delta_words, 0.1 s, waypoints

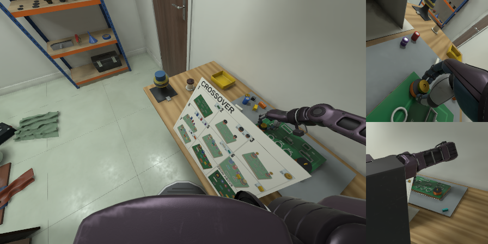R 393 506 304, 1 100 0, -60 1 80, 31, tips 13 17 104, 20 61 106, 5 61 105, -8 34 55, -18 33 49. Base. Camera 571, 0 84 54, 100 0 0

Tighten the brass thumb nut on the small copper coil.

R left 2 ccw 47 tipleft 1 close 1t500499500i500500500m500499500r500500500l500500501 B500500500
